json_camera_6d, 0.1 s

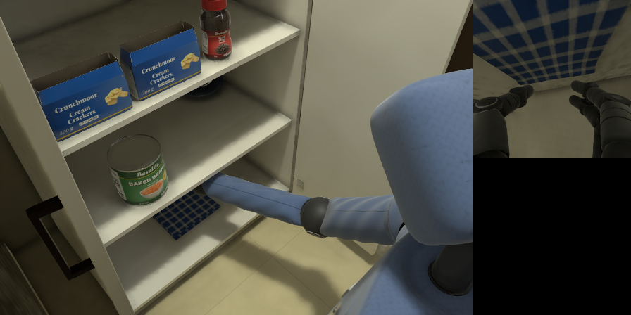R -311 81 1670, -44 6 90, -87 23 -44, 68, tips 0 -46 176, 15 44 178, -15 44 178. Camera 1383, -3 -71 -70
{"arm": {"position": [-0.311, 0.081, 1.670], "rotation": [0.233, 0.971, 0.048, -0.869, 0.230, -0.439], "gripper": 0.068, "thumb": [0.000, -0.046, 0.176], "index": [0.015, 0.044, 0.178], "middle": [-0.015, 0.044, 0.178]}}

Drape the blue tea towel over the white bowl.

{"arm": {"position": [-0.333, 0.079, 1.700], "rotation": [0.243, 0.969, 0.044, -0.868, 0.238, -0.435], "gripper": 0.068, "thumb": [0.000, -0.046, 0.176], "index": [0.015, 0.044, 0.178], "middle": [-0.015, 0.045, 0.178]}}
